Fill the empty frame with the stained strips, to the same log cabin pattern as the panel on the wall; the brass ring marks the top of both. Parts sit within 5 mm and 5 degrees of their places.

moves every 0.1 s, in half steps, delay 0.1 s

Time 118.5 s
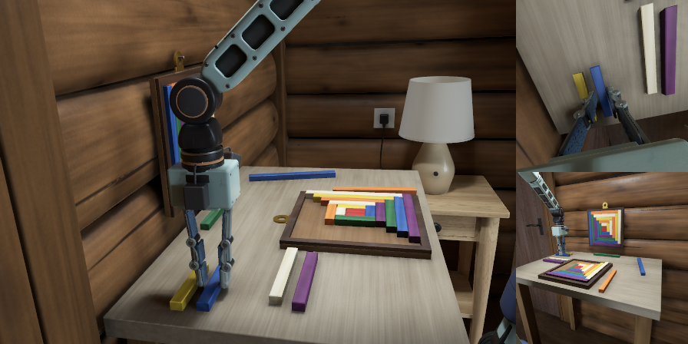C518 R479593408500600500598500480026e549471406

R502500501500500500488
hold
R500500500
hold
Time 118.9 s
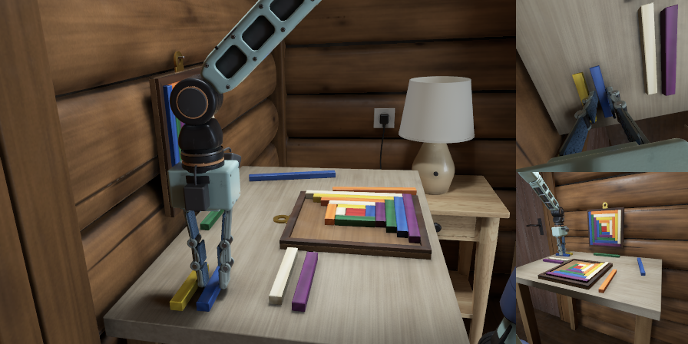C518 R479594408500600500598500480019e549471406

R500498500
R500486500500500500494
R502472501500498500500
R513460509503490499500
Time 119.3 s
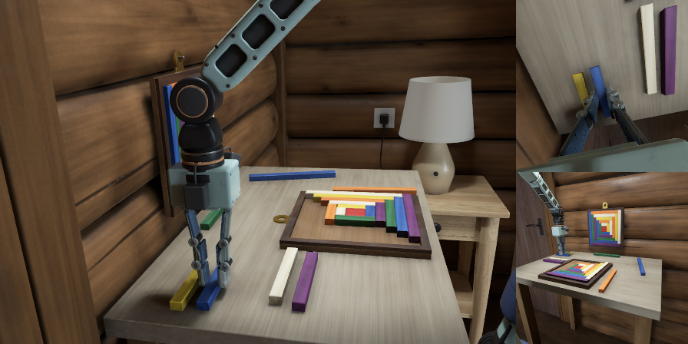C518 R479593408500600499598500480019e549470406

R527456517504482500500
R540466526505474498500
R548480533506468497500
R552492535505464496500
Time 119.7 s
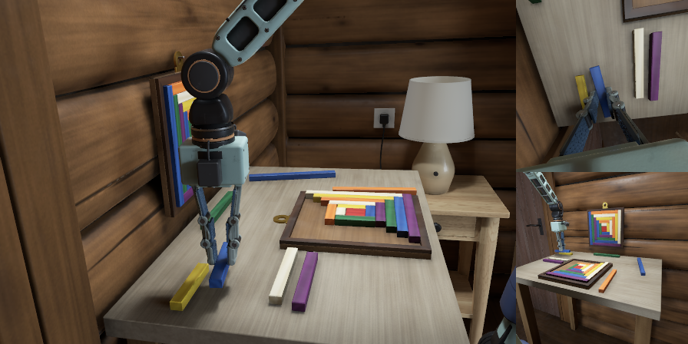C518 R484584412499600502600501493019e553460406

R552496535505464496500
R552498535507466495500
R550500534507466495500
R550500534506466494500
